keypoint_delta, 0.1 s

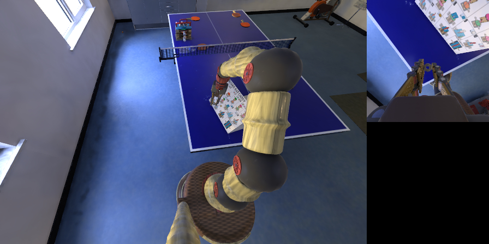R 231 717 572, 1 100 0, 93 -1 -36, 21. Base. Head -3 60. Camera 1038, 0 87 49, 100 0 0

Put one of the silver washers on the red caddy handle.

R448499505502499498495500507 B500500500
